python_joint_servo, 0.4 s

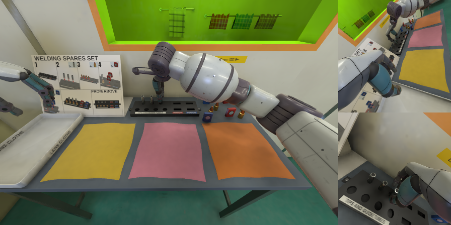R joints 114 24 -68 103 46 -94 65, 803 53 68, 0 0 -100, 100 7 1, 31, tips 21 33 153, 30 84 154, 5 84 154. L joints 116 94 -59 117 115 -73 -24, 567 447 182, 0 0 -100, -66 75 0, 50, tips 21 -23 153, 30 -93 155, 5 -93 154. Torso joints 244. Base. Head 0 40. Camera 274 0 400, 76 0 -64, 0 -100 0
right.servo_j([1.990, 0.418, -1.187, 1.805, 0.798, -1.638, 1.128])
right.gripper.move(0.031)
right.move_thumb(0.021, 0.033, 0.153)
right.move_index(0.030, 0.084, 0.154)
right.move_middle(0.005, 0.084, 0.154)
left.servo_j([2.030, 1.636, -1.029, 2.038, 2.000, -1.277, -0.417])
left.gripper.move(0.050)
left.move_thumb(0.021, -0.023, 0.153)
left.move_index(0.030, -0.093, 0.155)
left.move_middle(0.005, -0.093, 0.154)
torso.move(0.244)
base.move(0.000, 0.000, 0.000)
head.move(0.002, 0.700)

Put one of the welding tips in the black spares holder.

right.servo_j([2.039, 0.473, -1.137, 1.844, 0.883, -1.661, 1.071])
right.move_thumb(0.021, 0.032, 0.153)
left.servo_j([2.032, 1.635, -1.026, 2.040, 1.998, -1.279, -0.413])
